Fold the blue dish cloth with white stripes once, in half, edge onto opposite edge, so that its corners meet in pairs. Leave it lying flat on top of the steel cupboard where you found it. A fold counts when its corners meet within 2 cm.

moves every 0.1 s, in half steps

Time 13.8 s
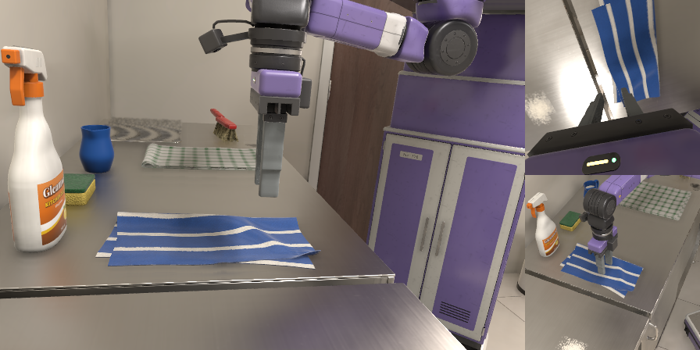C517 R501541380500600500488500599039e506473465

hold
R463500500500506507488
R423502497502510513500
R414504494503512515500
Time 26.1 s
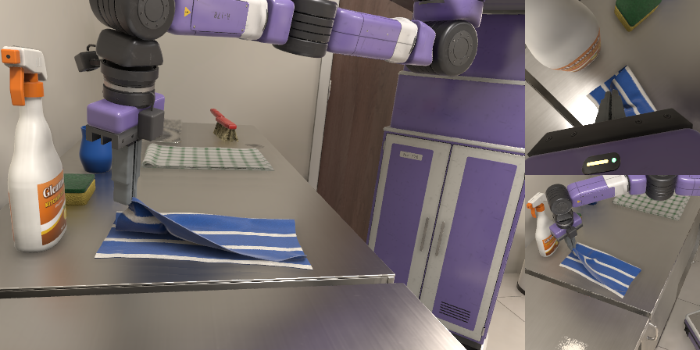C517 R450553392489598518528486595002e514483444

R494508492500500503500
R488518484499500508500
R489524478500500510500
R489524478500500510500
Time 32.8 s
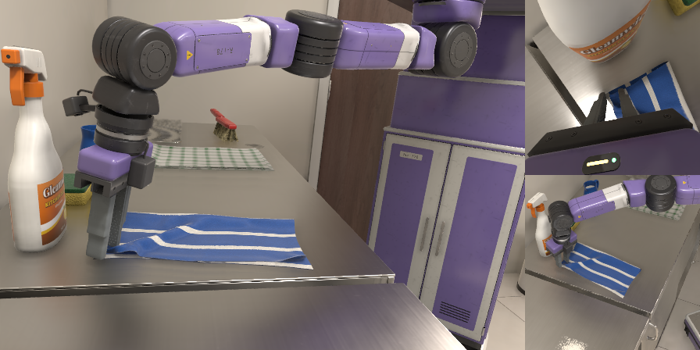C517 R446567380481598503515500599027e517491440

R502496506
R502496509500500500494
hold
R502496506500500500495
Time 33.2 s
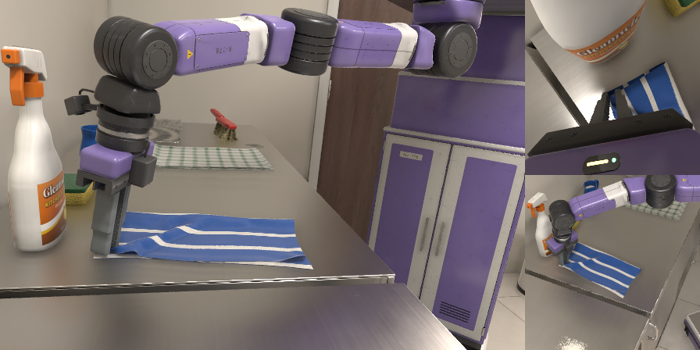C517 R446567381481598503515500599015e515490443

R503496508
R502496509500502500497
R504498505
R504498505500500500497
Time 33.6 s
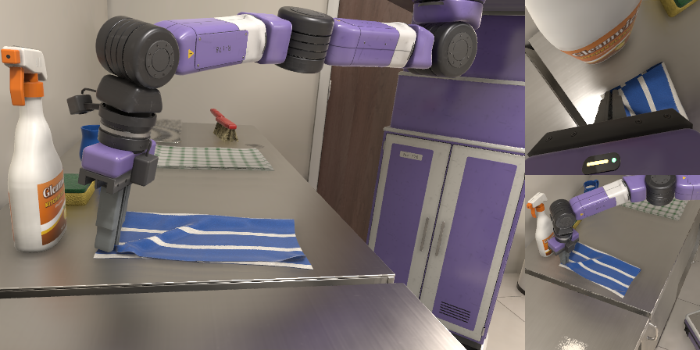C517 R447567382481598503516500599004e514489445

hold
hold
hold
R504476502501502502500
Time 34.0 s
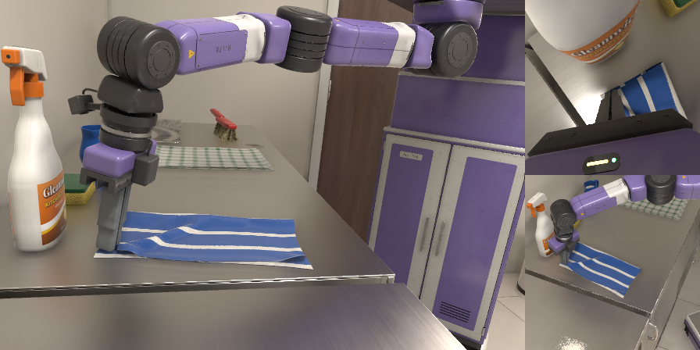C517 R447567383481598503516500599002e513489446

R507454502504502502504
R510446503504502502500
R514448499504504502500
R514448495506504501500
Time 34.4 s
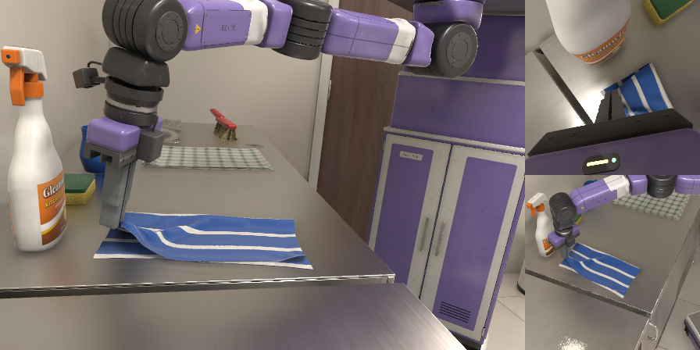C517 R448557383480598506518497598003e513482447

R514454492506504501500
R510470493
hold
hold
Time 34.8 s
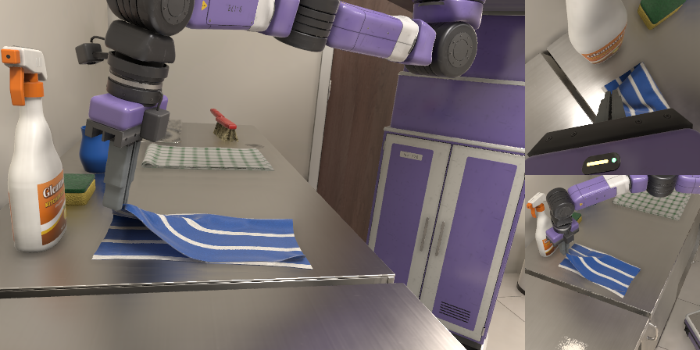C517 R450551382479597509520495598003e514479444

R501496502
R501496502
R501500502
R499516496
R497532490
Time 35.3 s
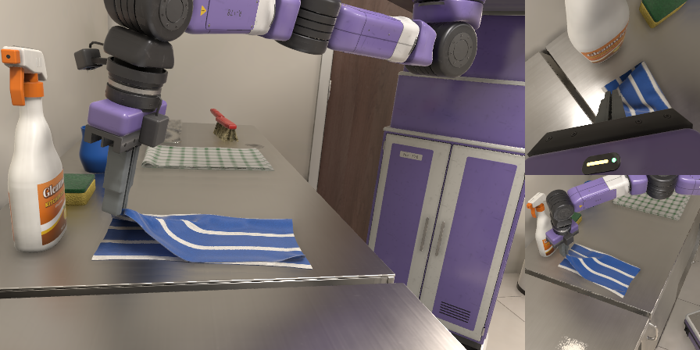C517 R450553381480598509520495598003e515481443

R497540490498500501500
R496538491
R494540495498500501500
R495536494
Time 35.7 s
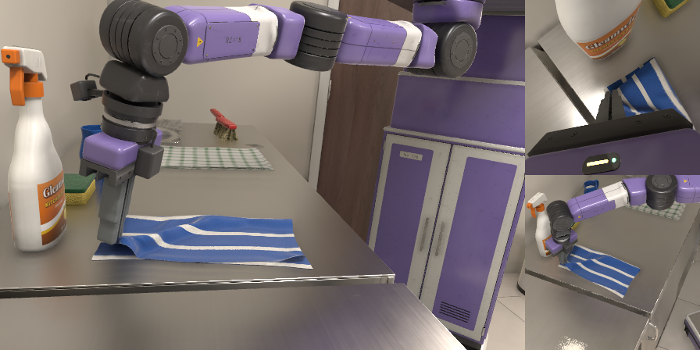C517 R449563379479597508520496598003e518487438

R496520498
R499504498
hold
hold
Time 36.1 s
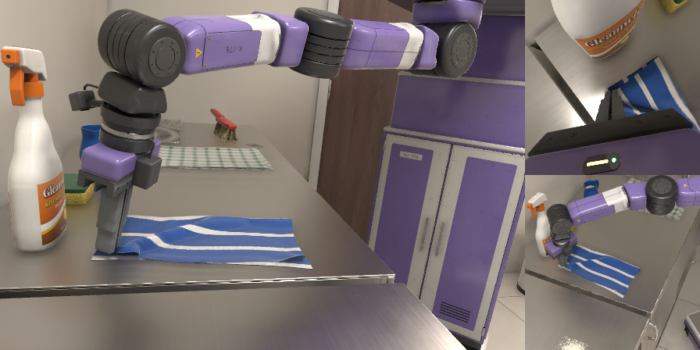C517 R448565378479597508520496598003e520490436

R501496502498500501534
hold
R501496502500500500500
hold
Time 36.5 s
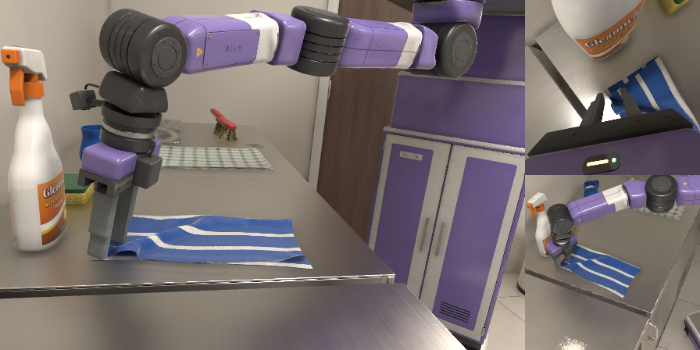C517 R448565378479597508520497598037e519489437

R501494502
R504482502
R507468500
R513464500
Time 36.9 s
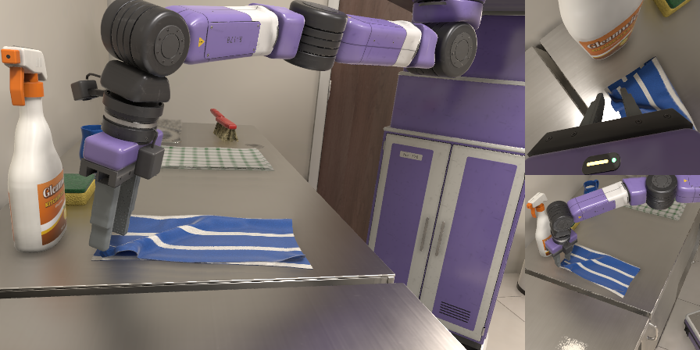C517 R449561378479597508520497598037e518487439

R518468501
R514480502
hold
hold
hold
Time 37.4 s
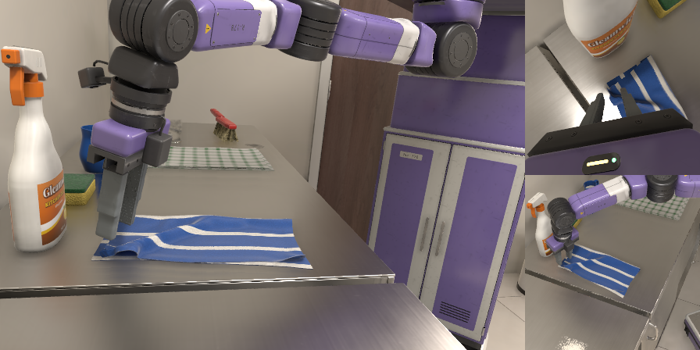C517 R451558378479597508520497598037e515483442

R533468501499492496491
R567442503498484491500
R583446508498480491500
R594468510500480490500
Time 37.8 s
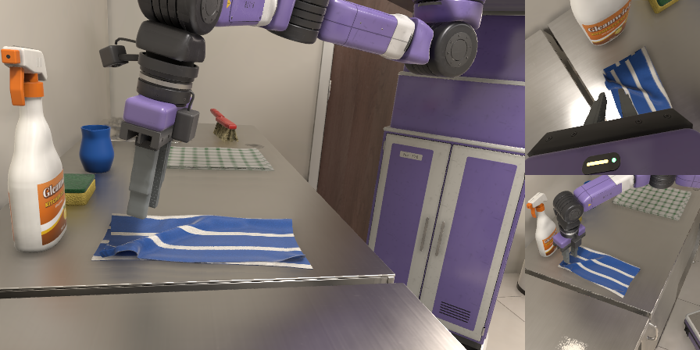C517 R463550379482598505509497599028e510475453

R600482511499480488500
R602488509499480488500
R602492509499480488500
R602496509499480488500
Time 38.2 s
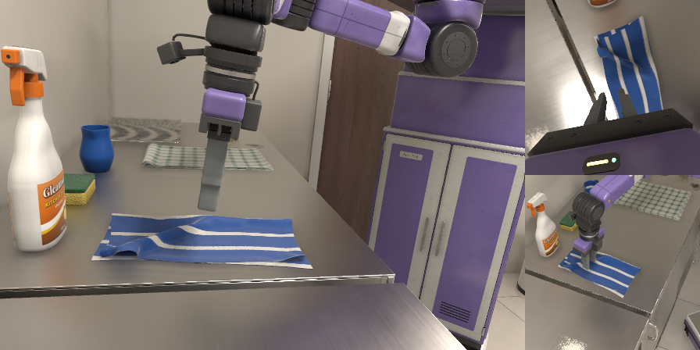C517 R485547381489599502494497600028e507470463

R600510511500480487500
R599522509500480487500
R595534507499480488500
R585538507499482488500
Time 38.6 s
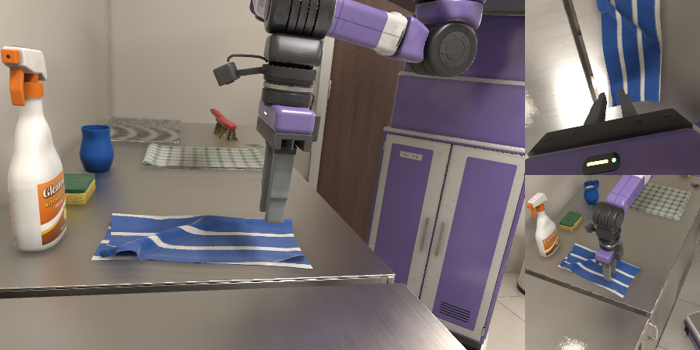C517 R506552383497600500478499598028e506471467

R552524506500490493500
R517506503
hold
hold
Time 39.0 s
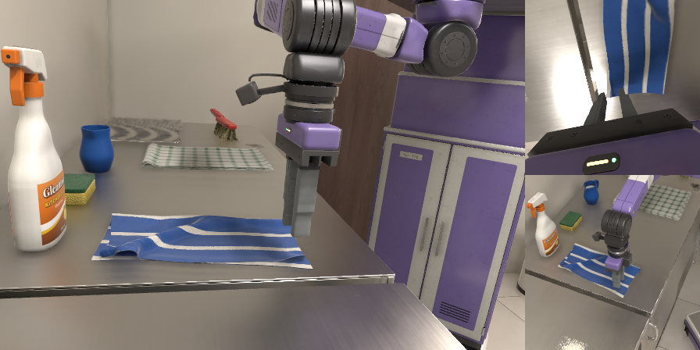C517 R513556383500600500474500597028e505474467

R508506504500508500473
R513516508500514500500
R514522509500510500500
R513522508
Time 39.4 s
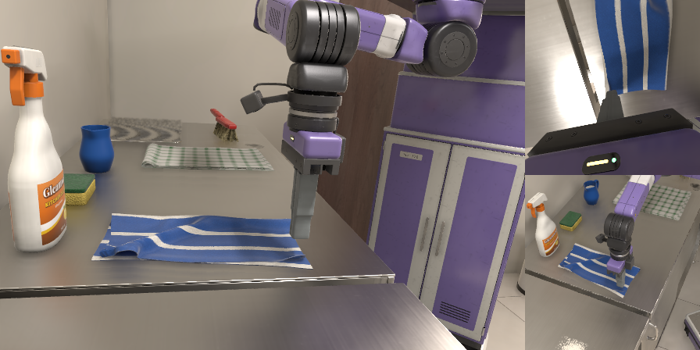C517 R515559384500600500481500598000e505475467

R510520503
R506518498
R504518495
R501518492
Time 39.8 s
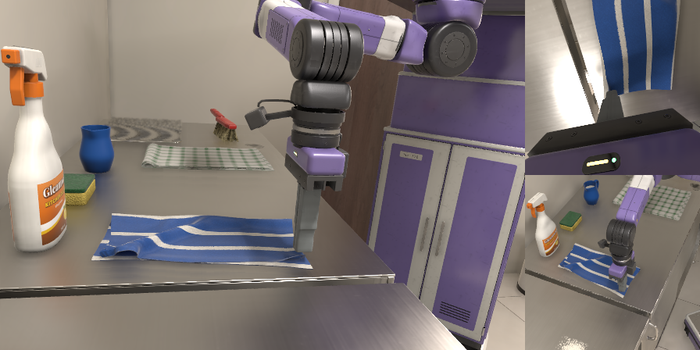C517 R516564384500600500481500598000e505478467

R501514492
R502510493
R502508496
R502508499
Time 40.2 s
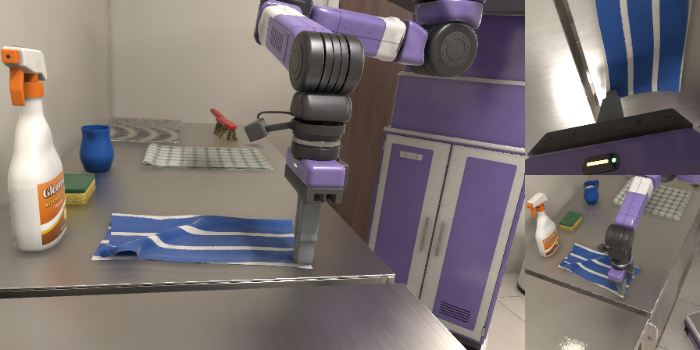C517 R516567382500600500481500598000e505480465

hold
hold
hold
R501472502500500500540
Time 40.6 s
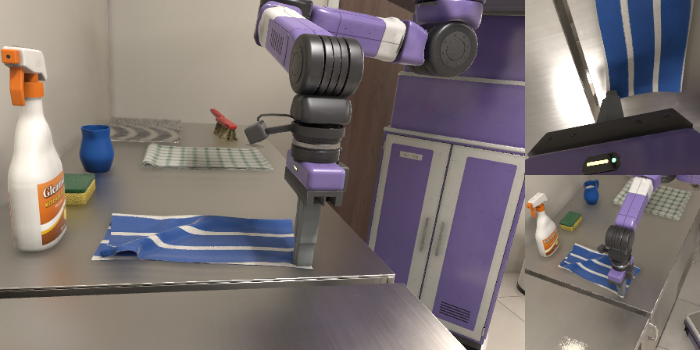C517 R516567382500600500481500598000e505480464

R497444502500500500540
R485434503500500500540
R475438503500500500521
R465446503
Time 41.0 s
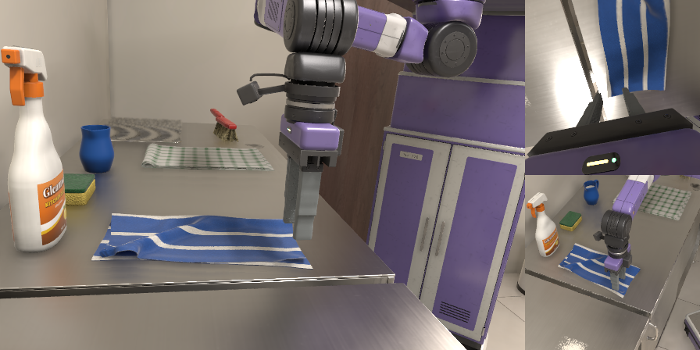C517 R512554383500600500481500598044e506473466

R462452503
R477472502
R493488500
hold
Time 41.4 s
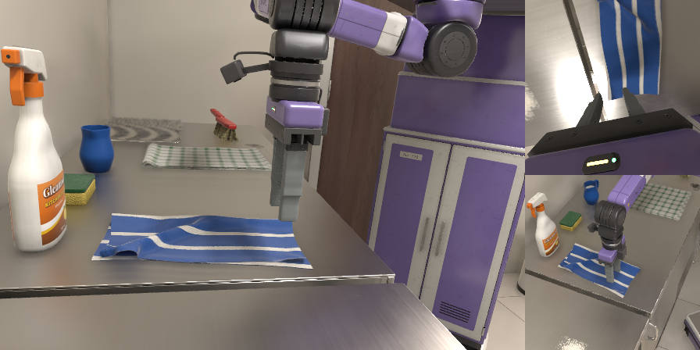C517 R508549383500600500481500598044e506471467

hold
R518494534500502500522
R533490565500504500500
R537492577500506500500
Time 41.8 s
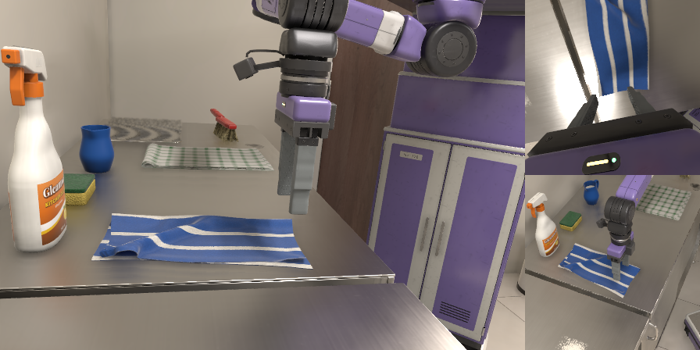C517 R512548392500600500483500599066e504468474

R539496576500506500500
R537496577500506500500
R534498572499506498500
R520498545
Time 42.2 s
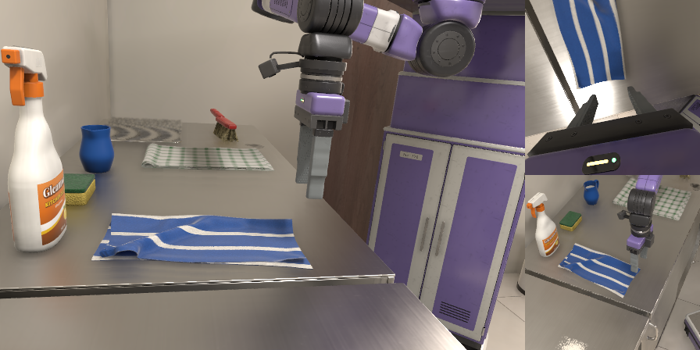C517 R519548408500600499487501599066e503465489

R506496515502502499500
hold
hold
R493504460506498501460
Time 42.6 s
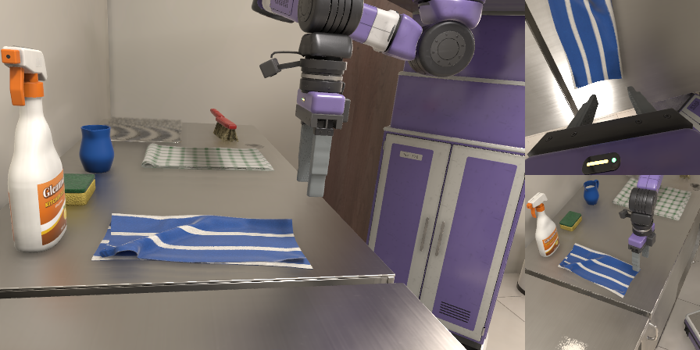C517 R519548407500600500488500599066e503465491

R485512419511496502460
R486522404511494502460
R489530411511494502477
R494550428512496503500
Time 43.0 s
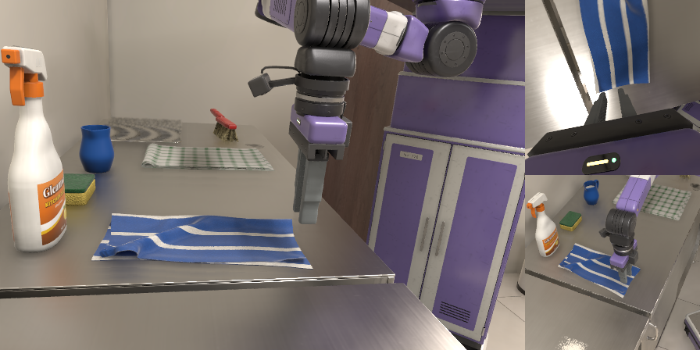C517 R516554388499600510484490598025e506470467

R497564445511496504500
R499554471
R500534490
R500518500
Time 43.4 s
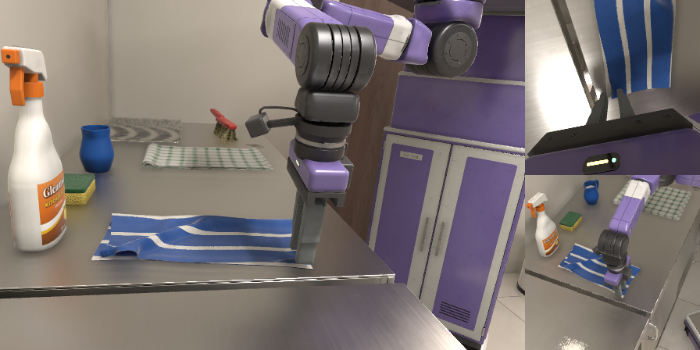C517 R516565382498599514483486597022e509477455

R501512502
R501504502500500500500
hold
hold
R500498503500500500494
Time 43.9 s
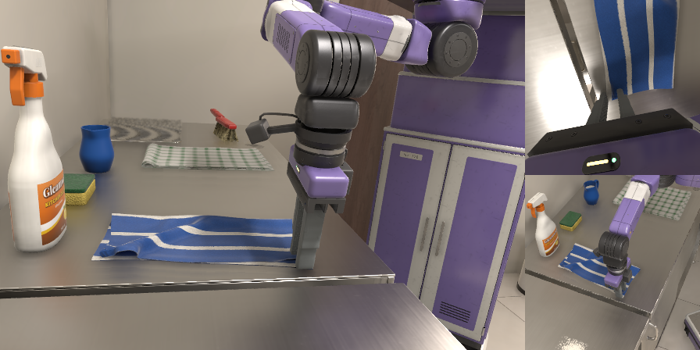C517 R516566382498599514483486597022e509478455

R501498504
R499496506
R499496506
R500498507
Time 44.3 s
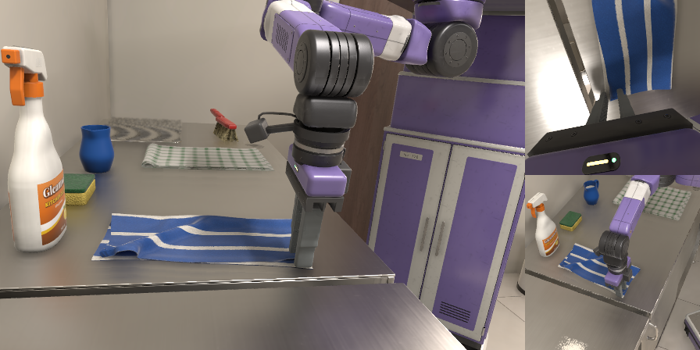C517 R516566383498599514483486597019e509478456

R500498507
R500496507500500500494
R499496506
R500498503500500500497
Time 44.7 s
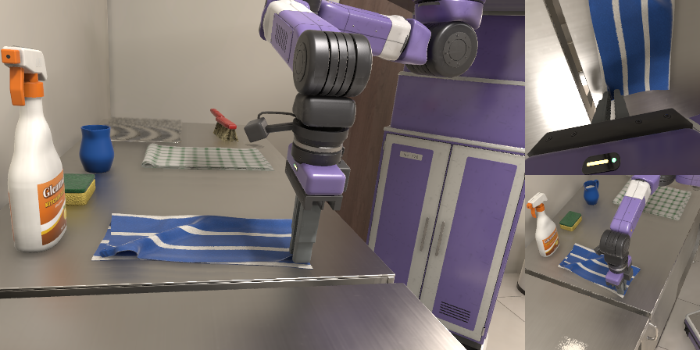C517 R515566384498599514482486597004e508478457

R501498502
R501498502500500500497
hold
hold
hold
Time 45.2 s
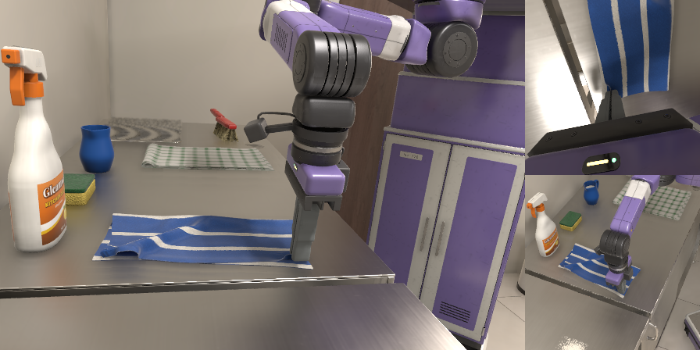C517 R515566384498599514482486597002e508478457

R497472502503500500500
R492448503507500502504
R490440503510500503500
R488440501510500503500
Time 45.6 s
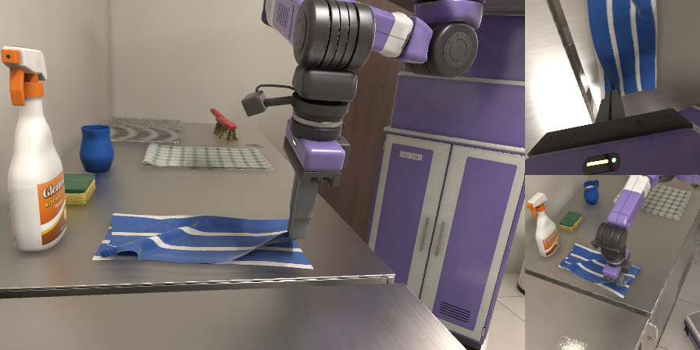C517 R513556385496598519483481597002e509473456

R490440500508500501500
R490446500508500501500
R493466500
hold
